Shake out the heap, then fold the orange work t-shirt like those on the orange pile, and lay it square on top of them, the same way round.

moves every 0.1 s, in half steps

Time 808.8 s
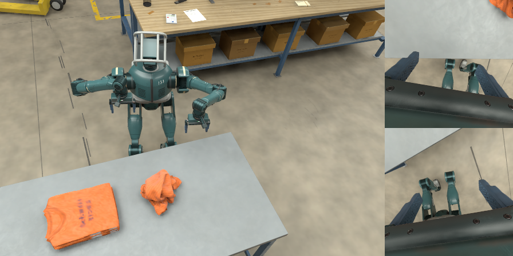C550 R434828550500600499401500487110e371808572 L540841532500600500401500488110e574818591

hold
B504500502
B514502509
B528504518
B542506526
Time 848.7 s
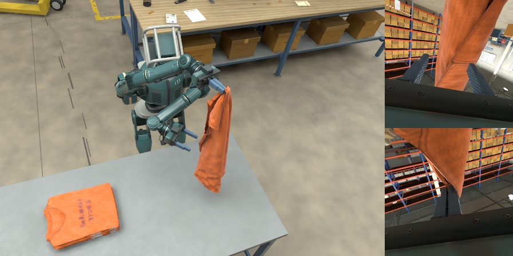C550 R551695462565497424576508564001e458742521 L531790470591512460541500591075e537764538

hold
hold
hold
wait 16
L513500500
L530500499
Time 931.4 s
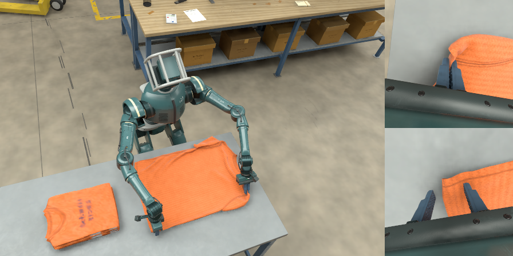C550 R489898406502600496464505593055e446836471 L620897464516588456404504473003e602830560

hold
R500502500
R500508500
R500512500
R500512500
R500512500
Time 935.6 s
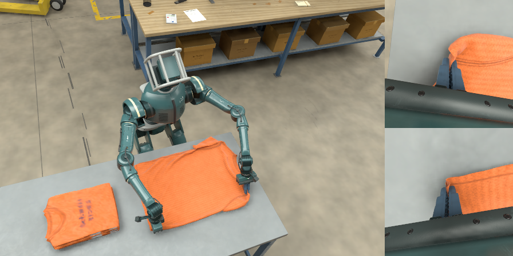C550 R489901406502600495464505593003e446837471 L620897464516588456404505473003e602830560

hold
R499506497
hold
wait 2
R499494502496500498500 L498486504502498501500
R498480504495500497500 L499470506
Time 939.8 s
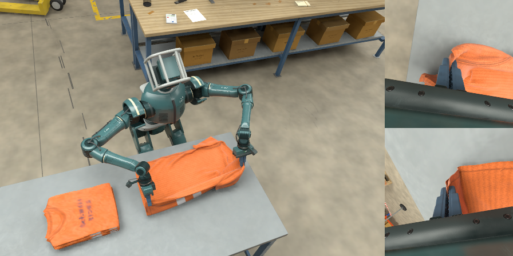C550 R480878431518585452470552580003e400830485 L610866491512594468406500465003e612808583

hold
hold
R496506505492500498500 L498508508498500499500
R493512510487500496500 L497518516495500497500
R494516513483502494500 L495524520493500496500
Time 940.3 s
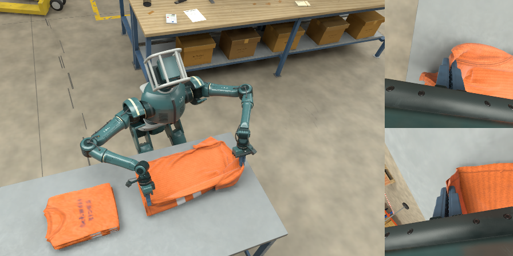C550 R479879431519584449470555578003e398831486 L610867492512594467406500465003e613809585

R496518509483502494500 L496526518493500496500
R497520505485500495500 L498528513493500496500
R496520503486500493500 L500530509493500496500
R499522502487500494500 L499530506492500498500
R498524499488500497500 L500532504492500498500
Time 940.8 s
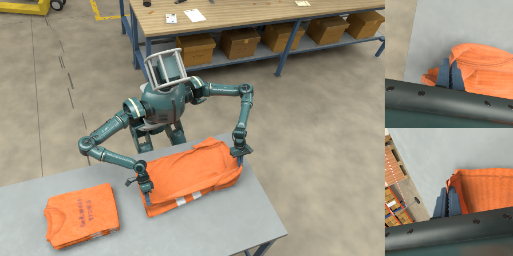C550 R478884433524574437474568569003e394833489 L609875496516590460406500465003e615812590

R498524499490500497500 L501532503493500496500
R498524499493500496500 L501530503495500497500
R500514500495500497500 L499518502
R500506500 L500506500498498499500
hold
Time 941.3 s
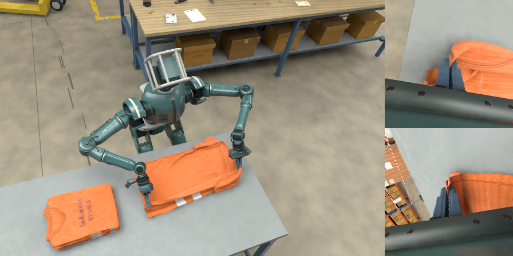C550 R478889433525569432476572565003e394834490 L609881496517588456406500465003e616815591

L500500500500500500500
hold
hold
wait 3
R498498499
hold
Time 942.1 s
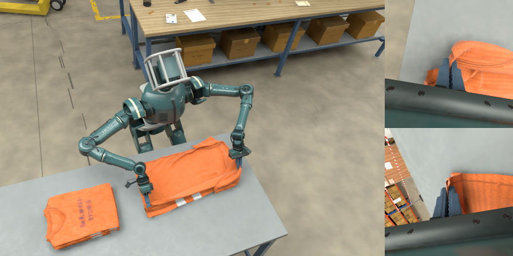C550 R478889433525569432476572565003e394834490 L609881496517588456406500465003e616815591

hold
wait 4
R502496496504500502500 L502482492495500497500
R503492495507500504500 L504464482491500496500
R504490495508500502500 L504454478487500496500
R504490497508498502500 L502456479487500496500
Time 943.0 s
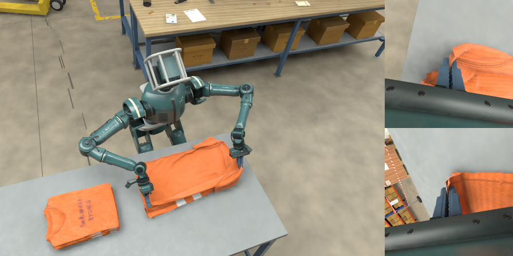C550 R479887432524572435475569568003e395834489 L610875493519585451406500465003e616813592

R503490495507498504500 L500456482487500496500
R503488495507500504500 L499454484487500496500e496480505
R504490497508500502500 L499452484487500496500e496480505
R504490497508500502500 L498454486487500494500
R502490496507500504500 L497454488487500494500
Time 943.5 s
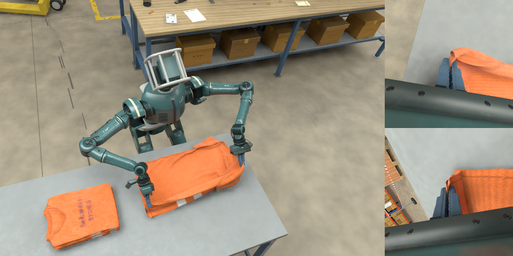C550 R479885431523577441473563572003e396833488 L609863489522578441406500465003e615809593

R502490496507500504500 L496454489487498496500
R502490496507500504500 L495452488487498496500
R502490496505500503500 L492452489487500496500
R503490499505500503500 L494454490487500496500
R501490498506500501500 L493456492487500496500
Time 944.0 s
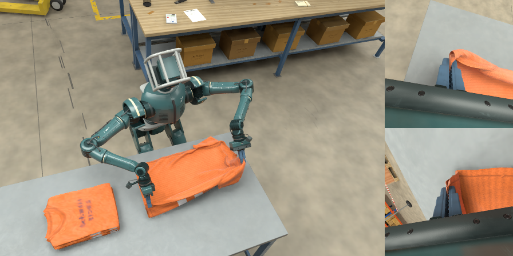C550 R480882430521581446471558576003e398832486 L608851486526569432407500464003e615807595

L495470496491500496500
R500498500502500501500
hold
R500500500
Re501494498
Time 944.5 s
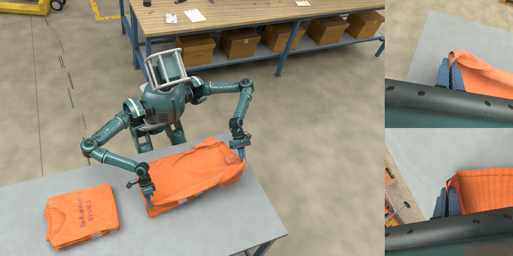C550 R480881430520582447471557577003e399831486 L607847486527566430406500465003e615806596

hold
hold
hold
hold
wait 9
R500502500 L507512486502500501500
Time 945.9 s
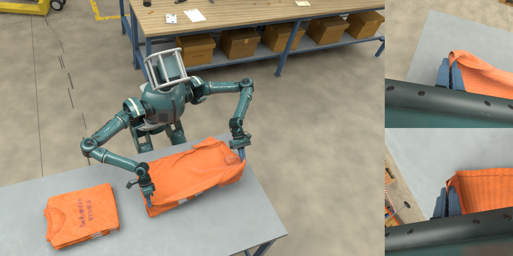C550 R480881430520583447471557577003e399831486 L607847486527566430407500465003e615806596

L514524471504500502500
R501506498 L517532466504500502500
R501506498498500499500 L515534469502500501500
R500506500 L514538476504500502500
R498506499 L511542483505500503500
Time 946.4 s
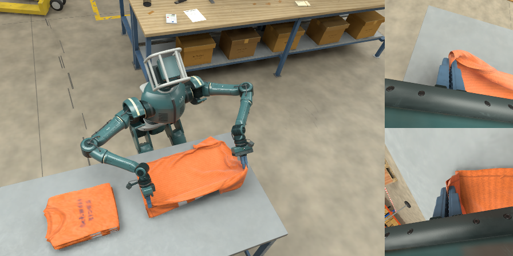C550 R480882430521582447471557577003e399831486 L611855478526568432406500465003e614809588

R498508499498502499500 L507544495507500504500
R500508500496502500500 L502546505509500504500
R501508503494500499500 L498544519512500503500
R500508504495500497500 L495542529513500504500e502504505
R496508503495500497500 L492538534513500504500e502500510
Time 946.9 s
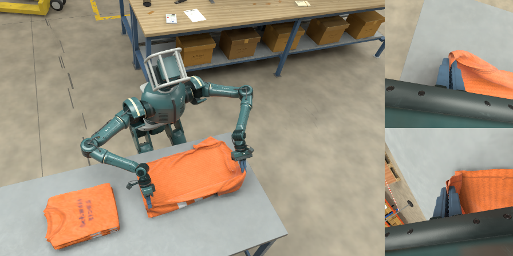C550 R480885430521580443472560575003e398832486 L611867481523575438406500465003e614812587

R498508504495500497500 L489534537513500506500
R498508504495500497500 L487534536513498504500
R498508504495500497500 L489536537513498504500
R498510504495500497500 L487536536513500504500
R498508504494500499500 L486534538511500505500
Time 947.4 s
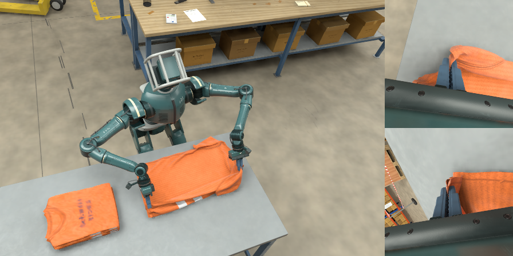C550 R480887431523576440473565572003e396833488 L608876490520583448407500464003e615814589

R498508504494500499500 L486532538511500505500
R497508505495500497500 L485532540513500504500
R497510505495500497500 L485530540513500504500
R497508505495500497500 L484530541513500504500
R500508504495500497500 L484528541515500505500
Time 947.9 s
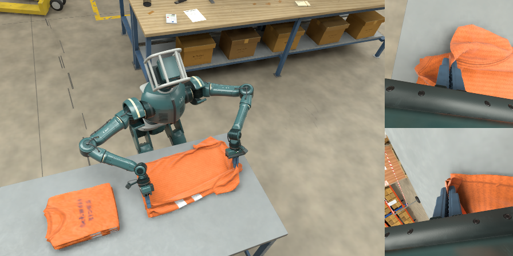C550 R479889432524573436475569568003e395834489 L604884500516589457406500465003e616815593

R498510504 L483528543515500505500
R497510505496500500500 L482526542514500507500e501498507
R497508505494500499500 L483524540515500505500
L488512525
R499502502 L496504509504500502500
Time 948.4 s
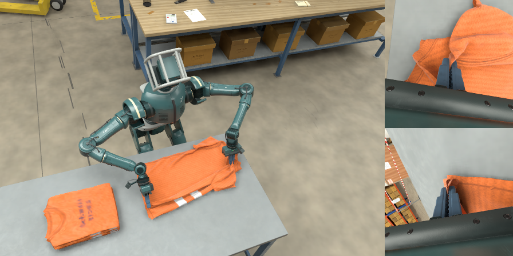C550 R479891433525570433475572565003e394835489 L600890510512594468406500465003e617816595

hold
R500500500
hold
hold
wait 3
L500500500500500500527
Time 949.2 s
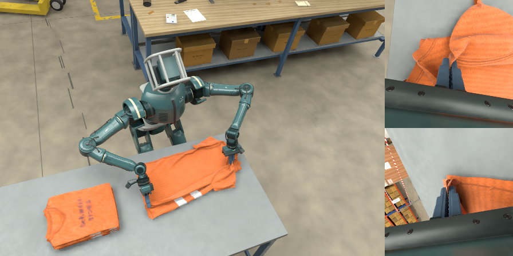C550 R479891434525570433475572565003e394835489 L600890510512594468406499465003e617816595

hold
hold
hold
hold
hold
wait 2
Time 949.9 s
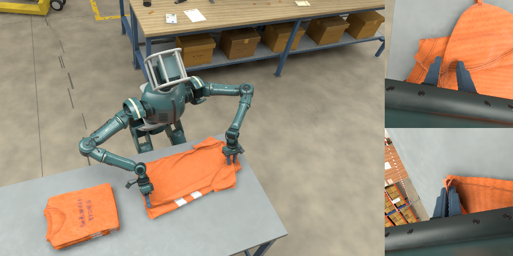C550 R479891434525570433475572565003e394835489 L600890510512594468406499465030e617816595

L500480500502486505510
L500460500503474508500
L499454497502468510500
L498464495504468511510
L499476493504468511500
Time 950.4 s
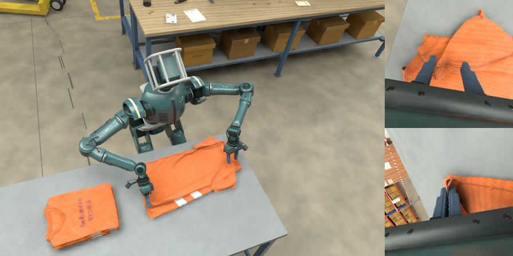C550 R479891434525570433475572565003e394835489 L600882509511596473418493444050e616813594

L499484488504468511500
L500490482505468509500
L501492476505468509500
L501492471505468509500
L501492470505468509500e485490462
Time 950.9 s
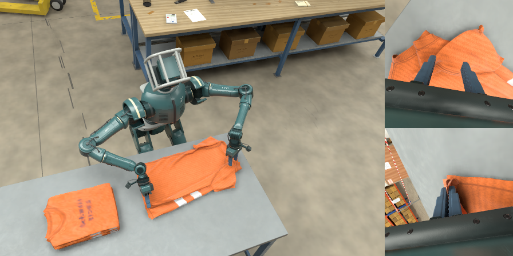C550 R479891434525570433475572565003e394835489 L600879504509597479439489422050e614811587

L501494465505470509500
L501496465505468509500
L500498464504468511500
L501498465503468508500
L501500467504468506500
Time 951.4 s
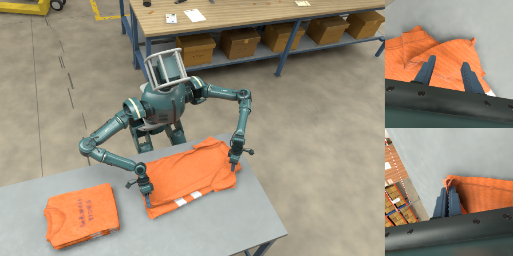C550 R479891434525570433475572565003e394835489 L600878496506599485462488408050e610811576

L499500470505468507500
L500504473505468507500
L500508473505468504500
L500512473505468504500
L499516475505468504500
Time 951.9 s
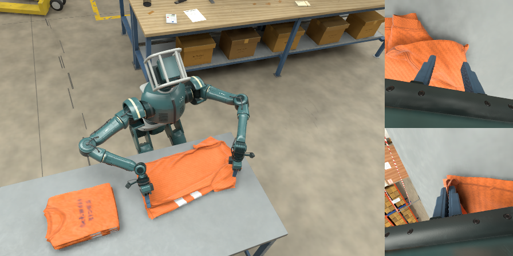C550 R479891434525570433475572565003e394835489 L600880488504600492494492400050e605813567

L499520475505468504500
L497522474507468504500
L497524474507466504500
L498526472505466504500
L499528475505468504500
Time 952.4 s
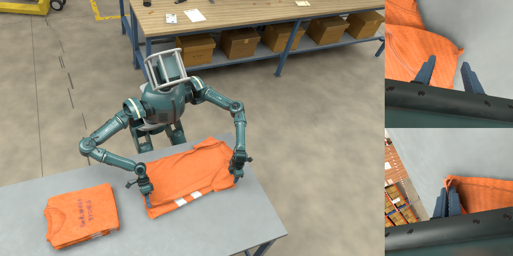C550 R479891434525570433475572565003e394835489 L599886481501600498525498403050e598818557

L498528477505470504500
L498518486504480502500
hold
L501500498
hold
